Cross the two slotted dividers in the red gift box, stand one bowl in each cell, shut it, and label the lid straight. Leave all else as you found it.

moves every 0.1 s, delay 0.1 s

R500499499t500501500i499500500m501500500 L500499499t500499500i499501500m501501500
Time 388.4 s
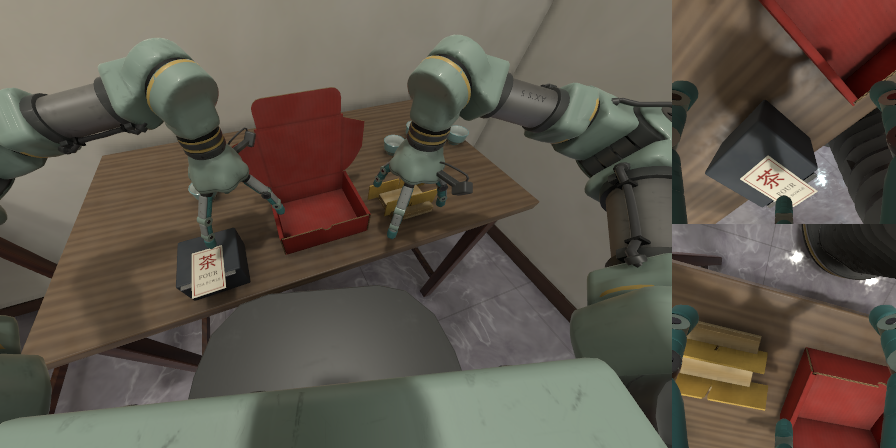C553 R536591331500600500400500492142t500418647i571541647m429541647e602547316 L450591325500600500600500509142t500582647i571459647m429459647e386542299

R505504511500505500500t500509500i492496500m508496500 Lt500491500i492505500m508505500
R512511529500512500500t500512500i490494500m510494500 Lt500488500i490506500m510506500
R520518546500518500500t500511500i491494500m509494500 Lt500489500i490505500m510505500
R523521554501521500500t500507499i491495499m509495499 Lt500492500i490505500m509505500
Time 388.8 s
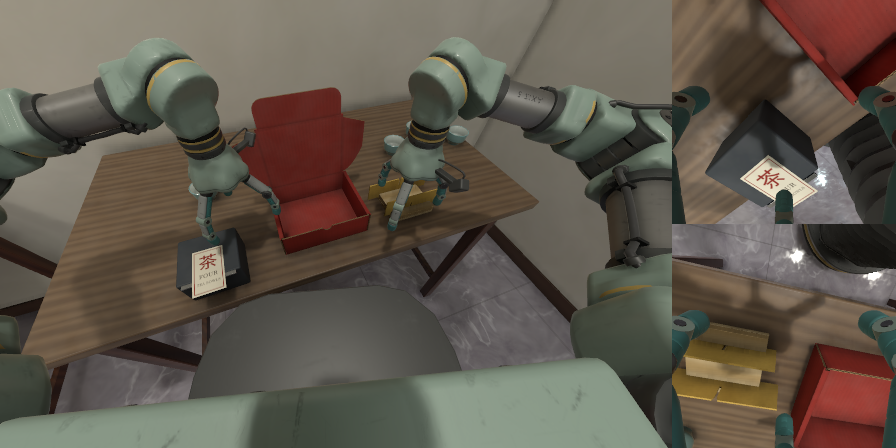C553 R539594339500600499400500503124t500430647i561535647m439535647e603549315 L450591325500600500600500509124t500570647i561465647m439465647e386542299

R519518544501517500500t500506500i491495500m509495500 Lt500494500i490505500m510505500
R511510525501510500500t500505500i491495500m509495500 Lt500495500i491506500m509506500
Rt500506500i490494500m510494500 Lt500495500i491506500m509506500
Rt500507500i490494500m510494500 Lt500493500i490506500m510506500
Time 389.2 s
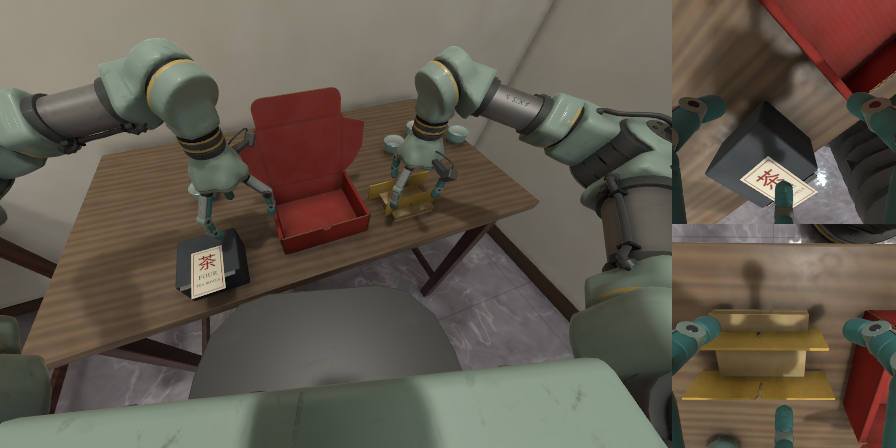C553 R544599351500600500402500518102t500437647i550529647m450529647e603551315 L450591325500600500600500509102t500563647i549472647m450472647e386542298

Rt500508500i490494500m510494500 Lt500492500i490506500m510505500
R500498499t500508500i490494500m510494500 Lt500491500i490506500m510505500
Rt500508500i490494500m510494500 Lt500492500i490506500m510506500
Rt500508500i490494500m510494500 Lt500492500i489506500m510506500
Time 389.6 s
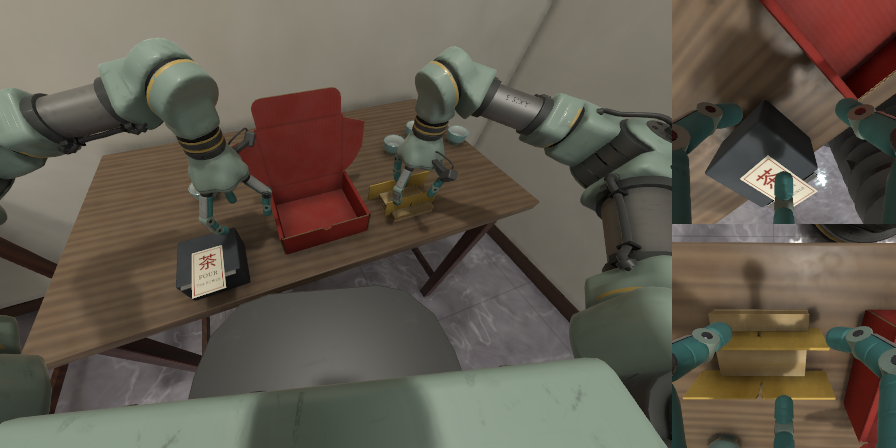C553 R544599351500600500402500518077t500448647i537522647m463522647e604551315 L450591325500600500600500509076t500552647i537479647m462478647e386542299

Rt500509500i489494500m511494500 L500498498t500492500i489506500m511506500
Rt500512500i489494500m511494500 Lt500489500i489506500m511506500
Rt500512500i489494500m511494500 Lt500488500i489506500m511507500
Rt500512500i489494500m511494500 Lt500487500i490506500m511506500
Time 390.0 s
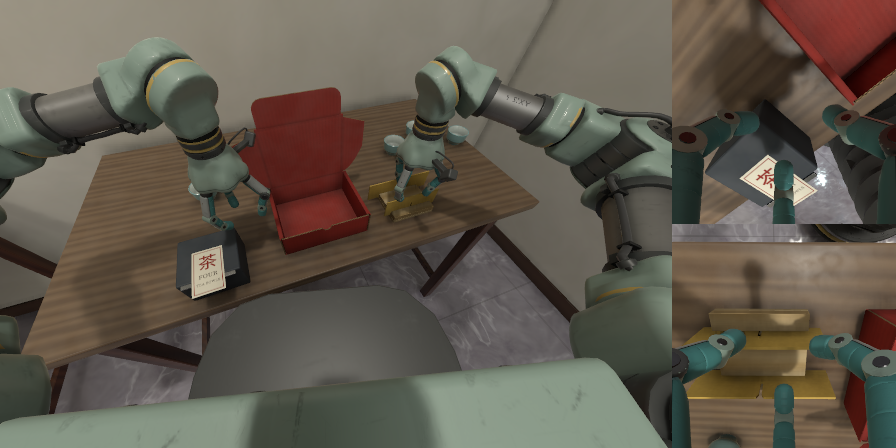C553 R544599351500600500402500518048t500461647i525514647m475514647e604551315 L450590325500600500600500509048t500540647i524486647m475485647e386542299

Rt500512500i495497500m505497500 Lt500487499i495503499m505503499
Rt500513500i496497500m504497500 Lt500487499i496502499m504503499
Rt500507500i497498499m503498499 Lt500495499i497502499m503502499
Rt500509496i485491493m515491493 Lt500492496i485509493m515509493
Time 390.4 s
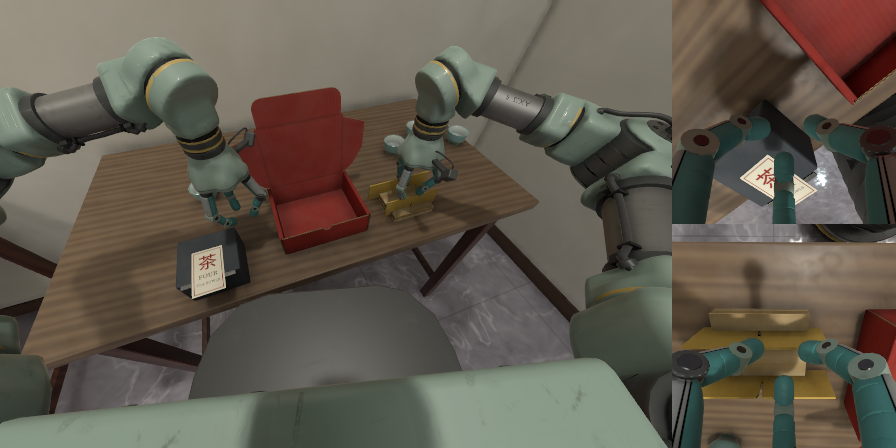C553 R544599351500600500402500518028t500475647i518510647m482510647e604551315 L450590325500600500600500509028t500525646i518490646m482490646e386542299

Rt500505500i499500500m501500500 Lt500496500i499500500m501500500
Rt500508497i491495496m509495496 Lt500498502
Rt500515494i485492491m515492491 Lt500500502
R499502499t500499501i505503502m495503502 Lt500497498i496503498m504503498
